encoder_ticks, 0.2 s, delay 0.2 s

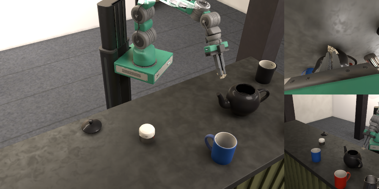R joints 7 -3 12 99 19 40 10, 583 -154 1106, 45 -30 -84, 55 84 -1, 8. Torso joints 513. Camera 809 -1349 1899, -39 68 -63, 87 49 -1
2129,2017,2184,3176,2259,2508,2160,8,513

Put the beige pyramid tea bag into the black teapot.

2225,2219,2118,2912,2144,2651,2065,9,513
